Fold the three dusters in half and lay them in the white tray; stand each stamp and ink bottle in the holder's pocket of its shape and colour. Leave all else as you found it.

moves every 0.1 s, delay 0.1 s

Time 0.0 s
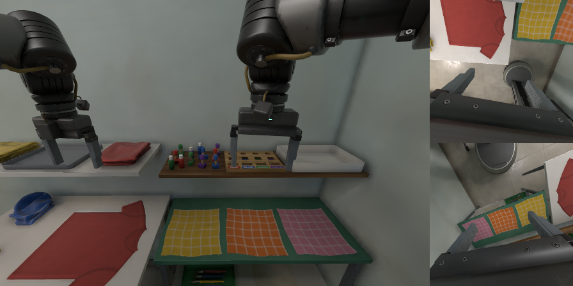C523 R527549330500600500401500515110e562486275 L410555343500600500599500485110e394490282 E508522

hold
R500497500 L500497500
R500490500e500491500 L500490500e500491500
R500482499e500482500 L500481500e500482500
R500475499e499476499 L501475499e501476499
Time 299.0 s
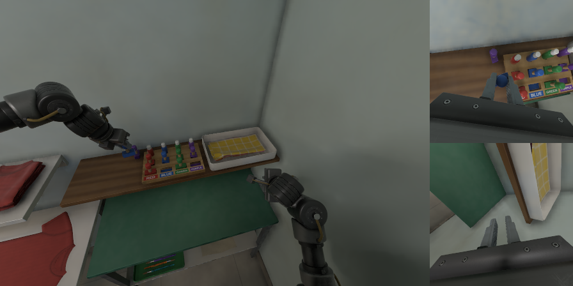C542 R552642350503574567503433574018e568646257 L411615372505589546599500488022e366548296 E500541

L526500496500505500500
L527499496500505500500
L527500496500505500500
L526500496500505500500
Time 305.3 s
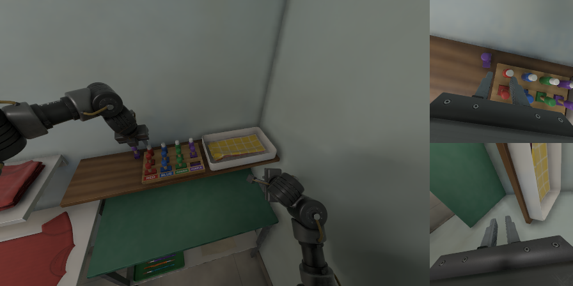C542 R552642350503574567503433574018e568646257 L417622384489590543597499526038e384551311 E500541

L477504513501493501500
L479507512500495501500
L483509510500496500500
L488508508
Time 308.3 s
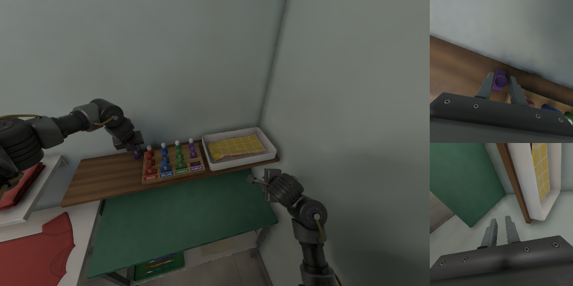C542 R552642350503574567503433574018e569646257 L403638393482589542592500539033e387560313 E500541

hold
L500500499500500500495
L500500499
hold
L500500500500500500495
L500500500
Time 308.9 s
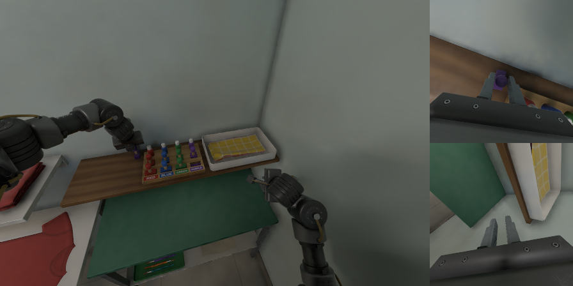C542 R552642350503574567503433574018e569646257 L403638393482589542592500539028e387560313 E500541

L500500500500500500495
hold
L501500500500500500495
L501500500500500500504
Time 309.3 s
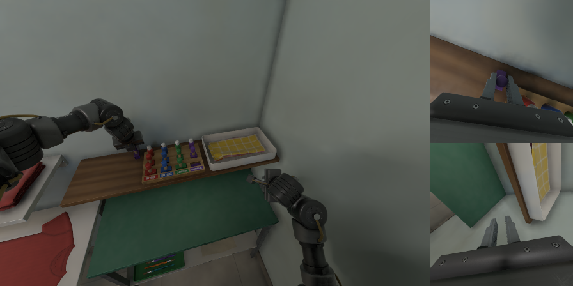C542 R552642350503574567503433574018e569646257 L403638393482589542592500539022e387560313 E500541

hold
hold
L499494500500500499500
L498488501499500497500
L498481501498500495500
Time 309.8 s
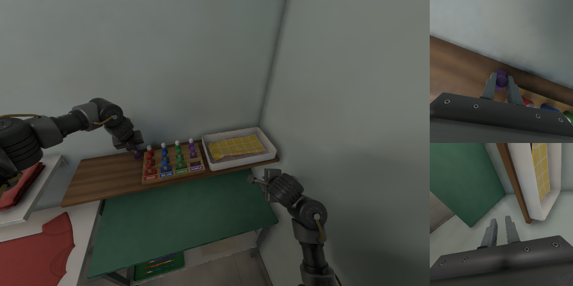C542 R552643350503574567503433574018e569646256 L403637393483589542592499539022e387559313 E500541

L499476500498500495500
L500473500498501497500
L502472499
L507473499499503499500e501482500
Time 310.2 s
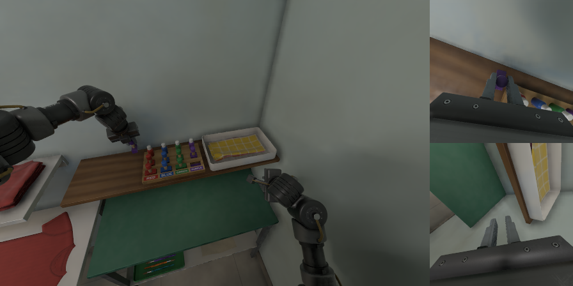C542 R552642350503574567503433574018e569646257 L403627393488591539592495539022e386555312 E500541

L510474498500505500500
L512481497500507500500
L513488497500509500500
L513493498500511500500
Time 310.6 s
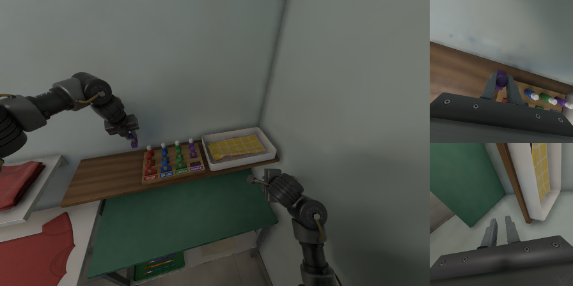C542 R552643350503574567503433574018e569646257 L407618392492591540595495532022e385548312 E500541

L514494498500512500500
L515496497500514500500
L516496496500515500500
L517498496500515499500
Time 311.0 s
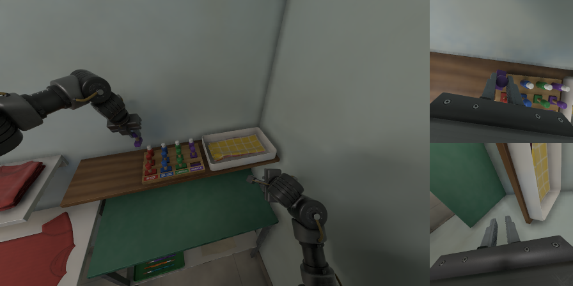C542 R552643350503574567503433574018e569646256 L413616391499591541599495513022e384547311 E500541

L518498496500514499500
L518500496500514500500
L519500496500514500500
L519500496500513500500
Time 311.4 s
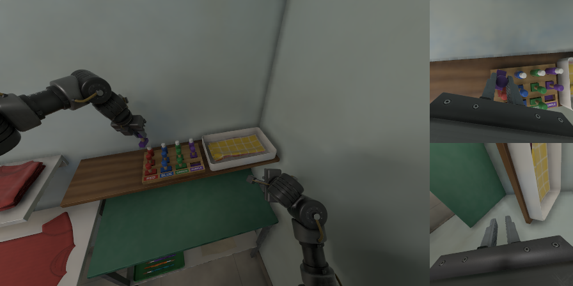C542 R552643350503574567503433574018e569646257 L420615390508591540600495493022e384547311 E500541

L520499496500513500500e503495501
L521499495500513500500
L521499495500513500500
L521500495500513500500
